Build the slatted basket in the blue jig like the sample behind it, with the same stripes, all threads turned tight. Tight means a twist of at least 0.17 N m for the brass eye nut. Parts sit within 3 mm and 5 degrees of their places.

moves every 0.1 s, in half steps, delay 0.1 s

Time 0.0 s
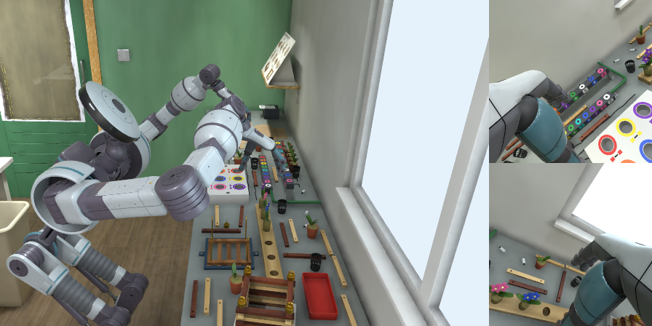C525 R519665590499600500599501484119t521486652i530630654m506630655e463633485 L491667725500600500401500517119t521514652i530370654m506370654e388689760

hold
R500496500e504508501 L500496500
R499486502e512520504 L500486500e508498499
R497474500e516522509 L500474500e514490498
R500462500e515514511 L500462500e514480498
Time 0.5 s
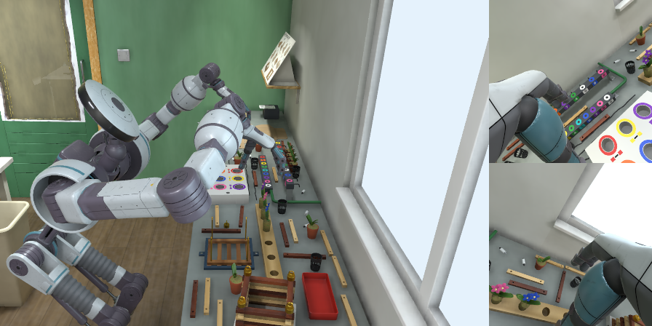C525 R519663591500600500599500484119t521486652i530630654m506630655e464635486 L491665725500600500401500517119t521514652i530370654m506370654e388689760

R500450500e512504514 L498452499500500500500e512468497
R497442500e510494517 L498442499e513458499
R497454500498500499500e508490513 L498452499e508462499
R500462500e503486510 L500460500e506466499
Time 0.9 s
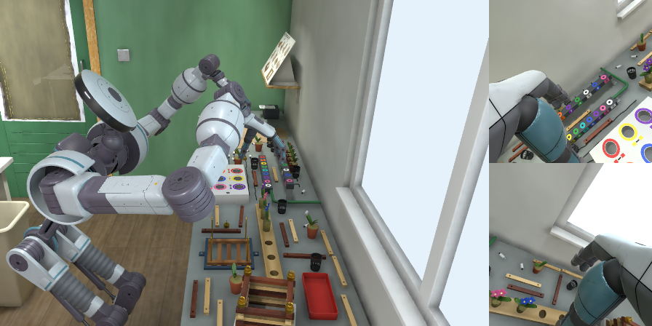C525 R519651591500600500599500484119t521486652i530630654m506630655e466636489 L491654725501600500401500517119t521514652i530370654m506370654e392682760

R503462500e503484510 L502462501e503468500
R500458500e503482510 L500458500e504464498
R500456500e502478511 L500458500e503462500
R500458500e502478511 L500458500e503462500
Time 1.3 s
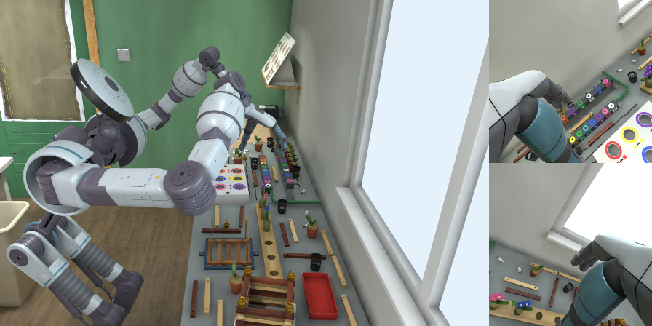C525 R519643590500600500599500484119t521486652i530630654m506630655e467632491 L491645725501600500401500517119t521514652i530370654m506370654e393674760

R500460500e502480511 L500458500e503464500
R500458500e500478510 L500458500e503464500
R500462500e500480510 L501462498e503466500
R500462500e502482511 L501460498e503466500
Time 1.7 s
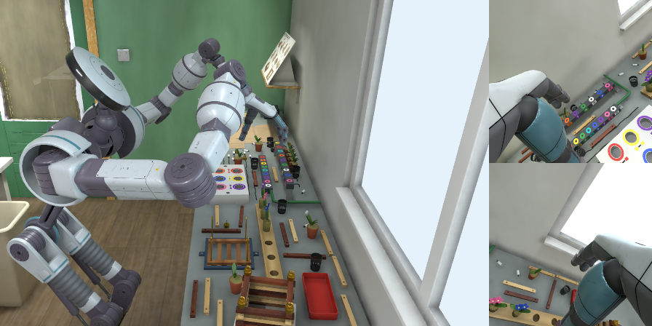C525 R519634590500600500599500484119t521486652i530630654m506630655e467627493 L491636725500600500401500517119t521514652i530370654m506370654e394666760

R500462500e502484511 L500460500e501466498
R500460500e502484514 L500460500e501464498
R502464501e501488516 L503464500e502468497
R502478501e501496513 L503474500e502476497
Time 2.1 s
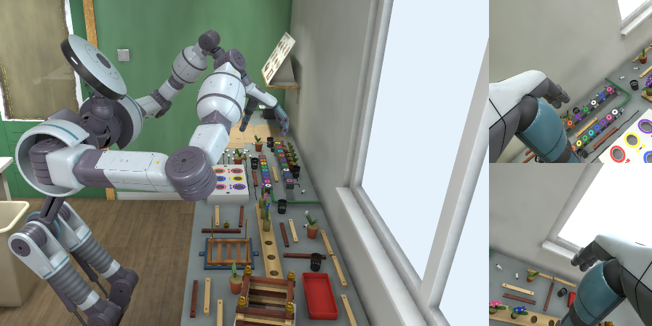C525 R519625590500600500599500484119t521486652i530630654m506630655e467624495 L491627725500600500401500517119t521514652i530370654m506370654e395658759

R503492500e502512514 L503488500e502490497
R503504500500500503500e505518511 Le505500496
Re502510504
L500500500
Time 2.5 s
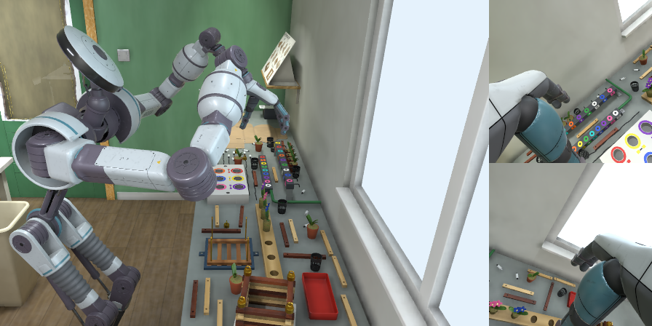C525 R519624590499600500599501484119t521486652i530630654m506630655e468625498 L491625725500600501401500517119t521514652i530370654m506370654e395655759

hold
hold
B500499501
B498494505
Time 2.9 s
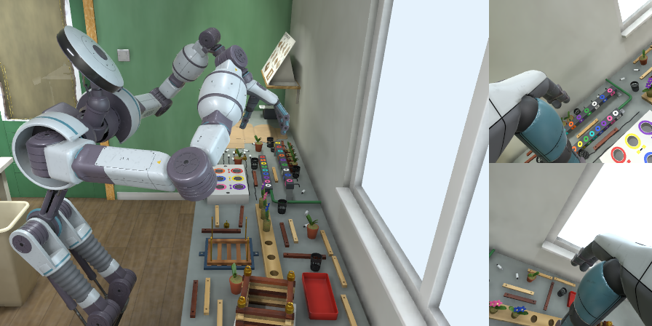C525 R519623590499600500599501484119t521486652i530630654m506630655e468625498 L491625725500600501401500517119t521514652i530370654m506370654e396655759

B496487511
B495480517
B493475522
L496494495 B492470526
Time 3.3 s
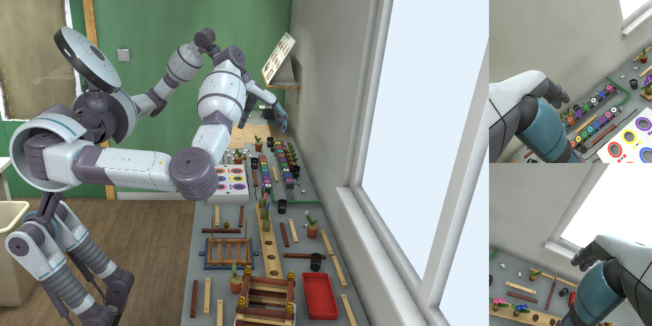C525 R517623592499600500599501488119t521486652i530630654m506630655e469625497 L484626725500600500401500513119t521514652i530370654m506370654e389655755

B491467529
B491466530
B491466530
B492467528
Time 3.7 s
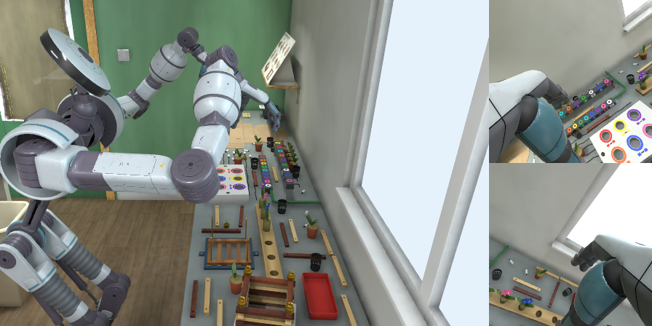C525 R510623592499600500600501496119t521486652i530630654m506630655e470625495 L466625722500600500400500504119t521514652i530370654m506370654e369655745

B493471525
B494476521
B495482516
B496489511
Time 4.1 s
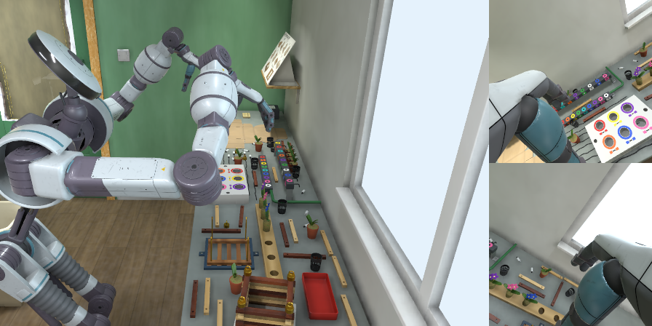C525 R505623592499600500600501503119t521486652i530630654m506630655e473625492 L452625719501600501400501497119t521514652i530370654m506370654e353655735

B498495505
hold
hold
hold
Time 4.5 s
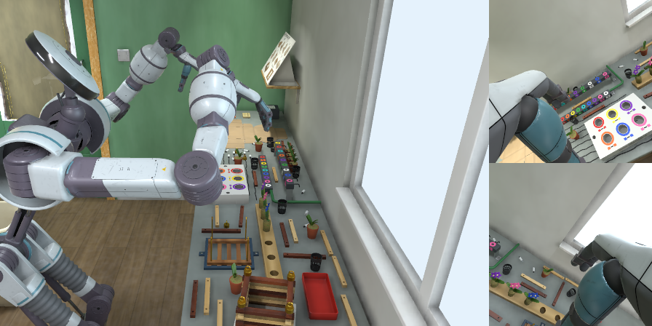C525 R504623593499600500600501505119t521486652i530630654m506630655e473625492 L449625719500600501400501496119t521514652i530370654m506370654e348655732

hold
hold
hold
hold
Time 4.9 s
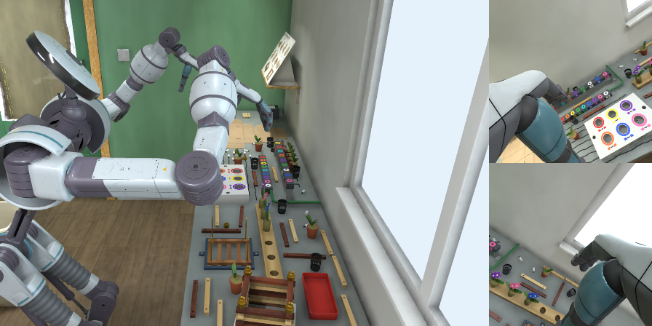C525 R504623593499600500600501505119t521486652i530630654m506630655e473625492 L449625719500600501400500496119t521514652i530370654m506370654e348655732

hold
hold
hold
L501500498
L502500497
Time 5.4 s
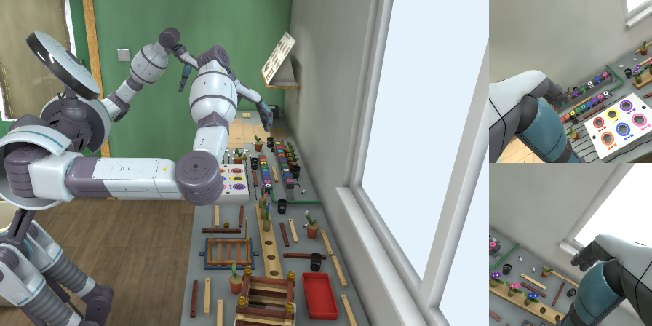C525 R504623593499600500600501505119t521486652i530630654m506630655e473625492 L449625719500600501400500496119t521514652i530370654m506370654e348655732

L505502496
L508502493500502500500
L509502491e510500500
L510502490500502500500e510504500
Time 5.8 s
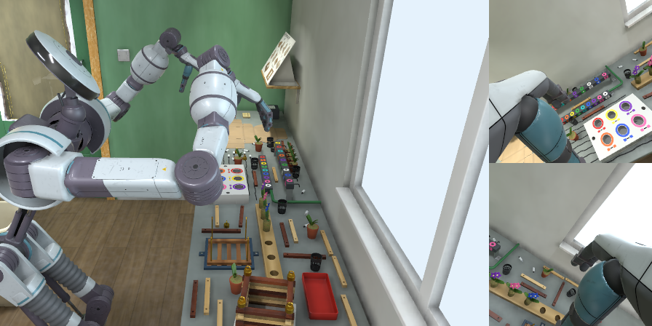C525 R504623593499600500600501505119t521486652i530630654m506630655e473625492 L450626718500600501400500497119t521514652i530370654m506370654e348654732

L513504489500502497500e508504499
L514504488501502498500e506502499
L515504486500504500500e510500500
L516506485e510502500
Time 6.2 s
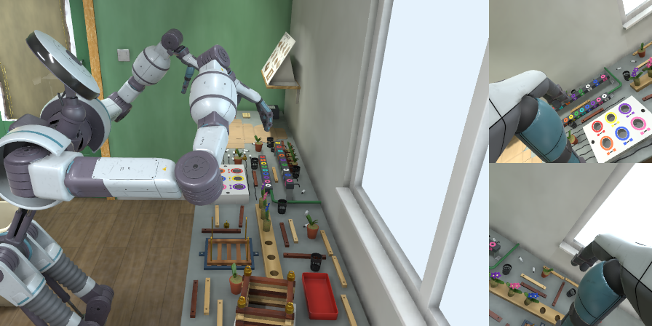C525 R504623593499600500600501505119t521486652i530630654m506630655e473625492 L453626715501600501400501498119t521514652i530370654m506370654e350655732

L519506481498504499500e510500500
L520506480501504498500e510498500
L520506480501504498500e513502499
L521506478500504497500e516500499
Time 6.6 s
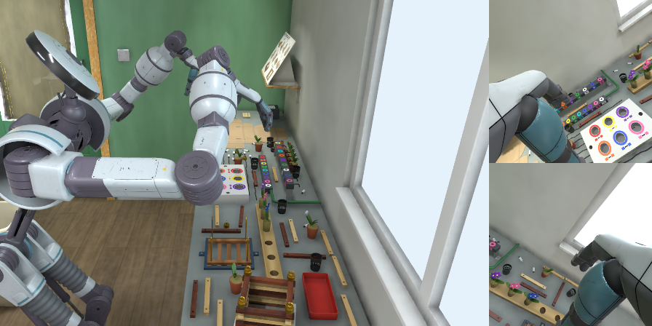C525 R504623593499600500600501505119t521486652i530630654m506630655e473625492 L457628711501600501400501501119t521514652i530370654m506370654e353654732

L522506477498504499500e514498501
L522508474501504498500e516496499
L523506472501504498500e516498499
L524506471501506498500e514498501
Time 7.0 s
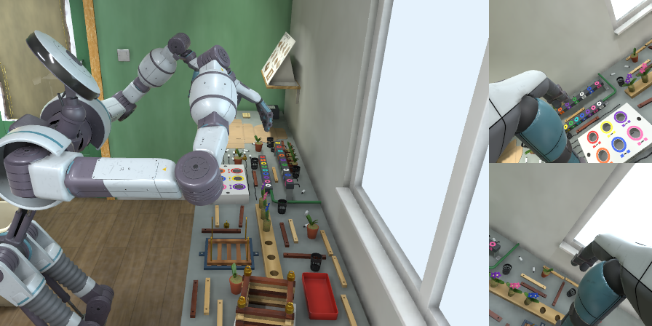C525 R504623593499600500600501505119t521486652i530630654m506630655e473625492 L462629706502600502400502504119t521514652i530370654m506370654e356653732

L524508471500506497500e518498499
L524508471500506497500e516498499
L524508468501506498500e518496499
L525510466500506500500e517496500
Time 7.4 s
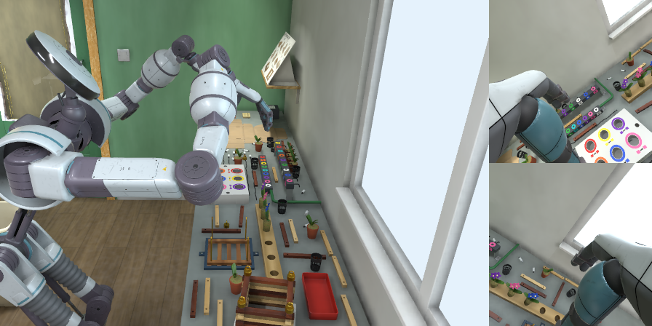C525 R504623593499600500600501505119t521486652i530630654m506630655e473625492 L467631700503600502400503508119t521514652i530370654m506370654e359652732

L525508466500506497500e518496499
L523510465500506497500e520498497
L523510462501506498500e518496499
L522510464501506498500e518492499
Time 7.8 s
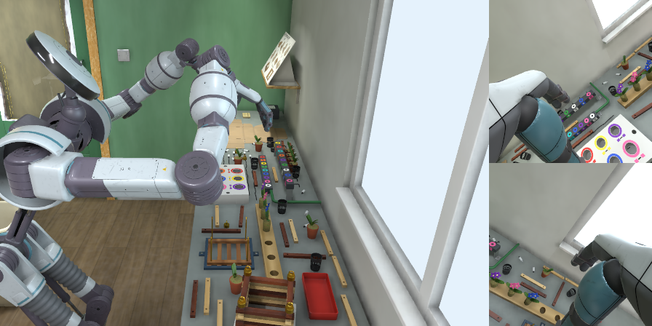C525 R504623593499600500600501505119t521486652i530630654m506630655e473625492 L472633693504600503401504513119t521514652i530370654m506370654e363650732

L522512464501506498500e516494499
L522510464500506497500e513492499
L520512463501506498500e516490499
L520512463501506498500e516488499
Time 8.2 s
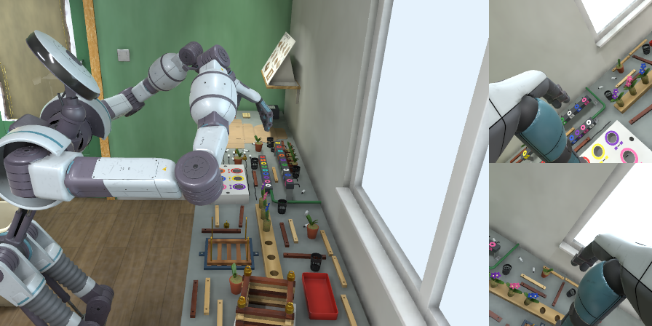C525 R504623593499600500600501505119t521486652i530630654m506630655e473625492 L477635685505600504402504517119t521514652i530370654m506370654e366648732

L520510463501506498500e516486499
L517514463500506500500e513484499
L516514465500506500500e506482502
L515514466501506498500e503482502
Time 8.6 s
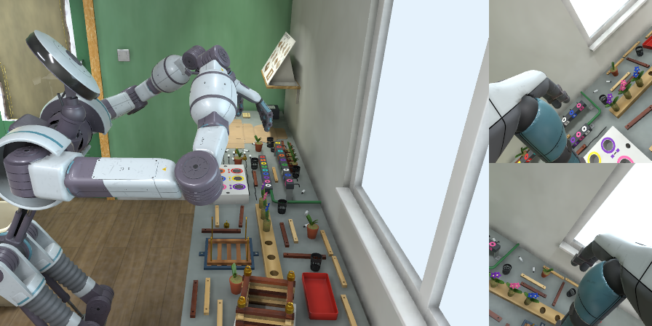C525 R504623593499600500600501505119t521486652i530630654m506630655e473625492 L481638677505600505402504521119t521514652i530370654m506370654e370645732

L512516467501506498500e507484500
L511516468501506498500e504484501
L511516468e504482501
L510516470500504500500e500482503
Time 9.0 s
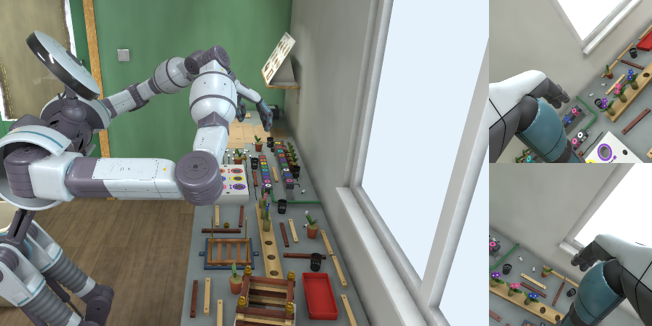C525 R504623593499600500600501505119t521486652i530630654m506630655e473625492 L484642670506600506403504525119t521514652i530370654m506370654e373642731

L506518472500506500500e503478500
L507516473500506500500e502480501
L504518474500504500500e502484501
L503520475500504500500e499484502
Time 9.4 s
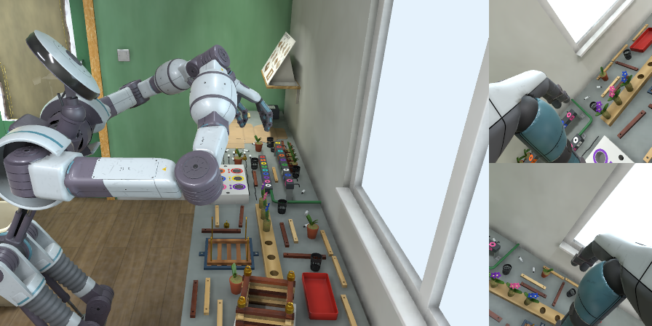C525 R504623593499600500600501505119t521486652i530630654m506630655e473625492 L485646664505600506404503529119t521514652i530370654m506370654e374638732

L504520478e500480500
L503520480500504500500e500482500
L500520480e500486500
L501520481500504500500e500484500
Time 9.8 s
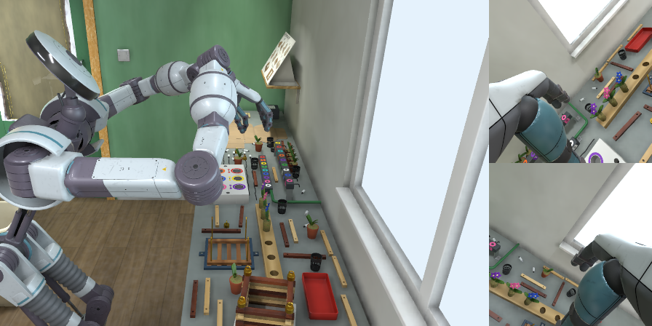C525 R504623593499600500600501505119t521486652i530630654m506630655e473625492 L486650660505600506405503531119t521514652i530370654m506370654e374634732

L500520483e496486502
L499520484500502500500e496486502
L496520485e497482500
L497520488499502502500e497484500
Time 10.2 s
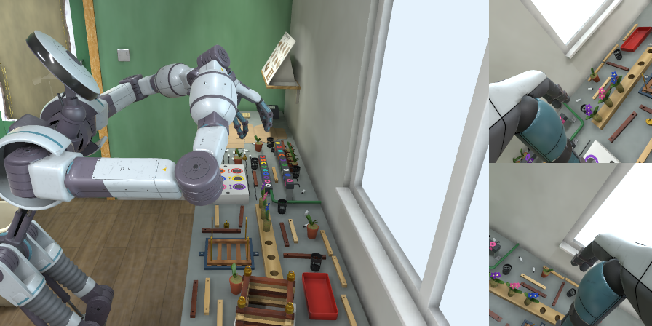C525 R504623593499600500600501505119t521486652i530630654m506630655e473625492 L486655656505600507406503533119t521514652i530370654m506370654e374631732

L495520489e493486502
L495522489499502502500e496486502
L494518491e493488502
L494520491499502502500e496492502
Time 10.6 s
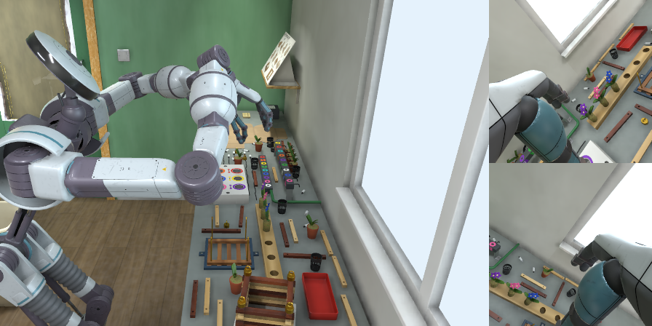C525 R504623593499600500600501505119t521486652i530630654m506630655e473625492 L485659653504600506406502534119t521514652i530370654m506370654e373628732

L495520494e493492502
Re500498500 L495518494e492488501
L494518495499500502500e490490500
L494518495e492494497
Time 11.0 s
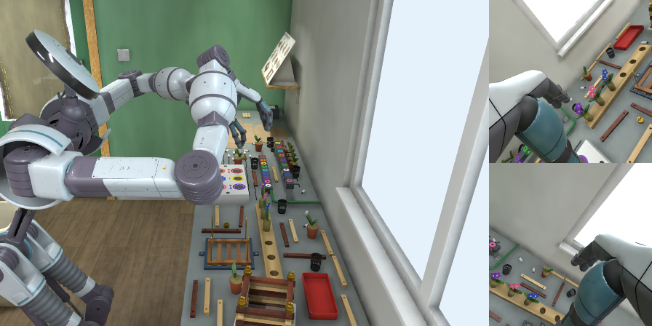C525 R504623593499600500600501505119t521486652i530630654m506630655e473625492 L484663652503600505406501535119t521514652i530370654m506370654e372625732

L495516494497500500500e493494500
L494518495e490494500
L492516497499502502500e490492500
L492514497499502502500e493492500
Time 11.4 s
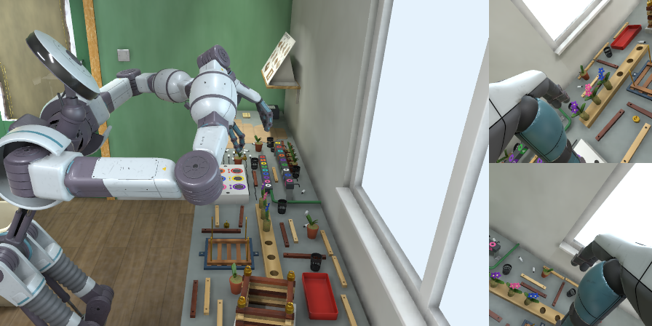C525 R504623593499600500600501505119t521486652i530630654m506630655e473625492 L482667651503600504406501535119t521514652i530370654m506370654e370624732

L492516497499500502500e492494501
L495514496e494494501
L495512496499500502500e493496502
L494512498496500502500e493496500
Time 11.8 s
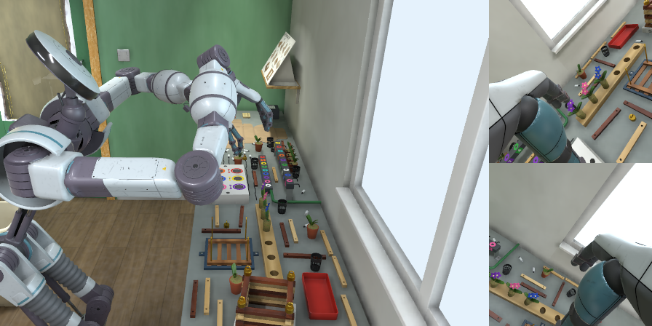C525 R504623593499600500600501505119t521486652i530630654m506630655e473625492 L481670650502600503406501535119t521514652i530370654m506370654e369623732

L494512498e493494500
L494510498
L494510498499500502500
L496510499
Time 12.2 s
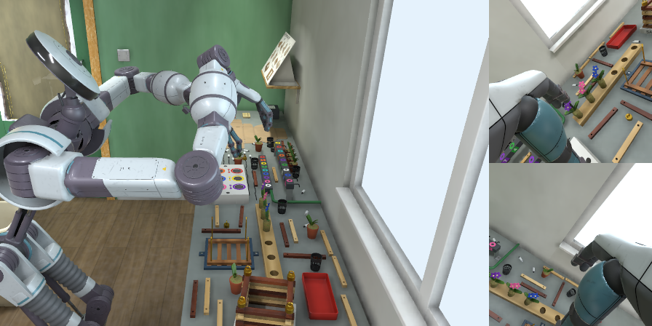C525 R504623593499600500600501505119t521486652i530630654m506630655e473625492 L480672649501600501406501535119t521514652i530370654m506370654e368622732

L497508500
L496508499e496494499
L496506499
L498502499
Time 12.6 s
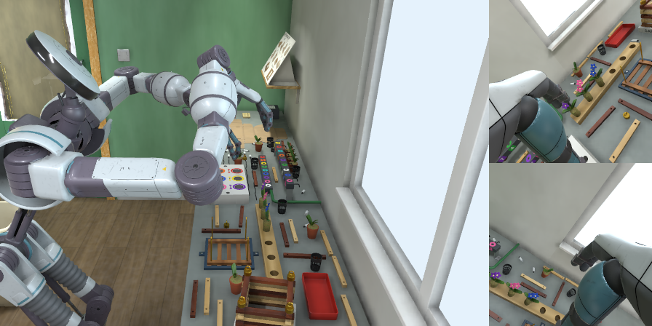C525 R504623593499600500600501505119t521486652i530630654m506630655e473625492 L479674649500600501406500535119t521514652i530370654m506370654e367622732

L498504499499500502500
L500502500
L500502500
hold
